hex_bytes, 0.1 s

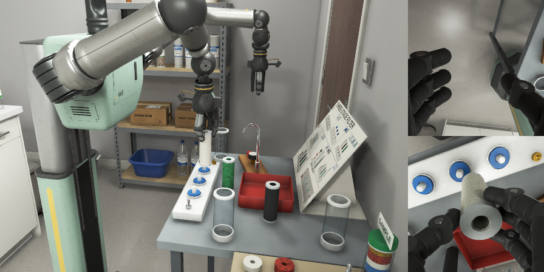R 5 375 1039, 2 100 6, 42 -7 91, 34, tips 0 -23 144, 23 17 145, 0 29 147, -23 17 145. L 247 326 1502, 0 100 -1, -9 -1 -100, 52, tips 0 36 145, 23 -33 147, 0 -34 146, -23 -34 146. Base. Camera 1429, 0 34 94, 100 0 0

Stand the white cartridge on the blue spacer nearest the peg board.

8648EB83B7FD80E782D9D800800800800800800800800800800800800800800800800800800969800800800800800800800800800800800800800800800
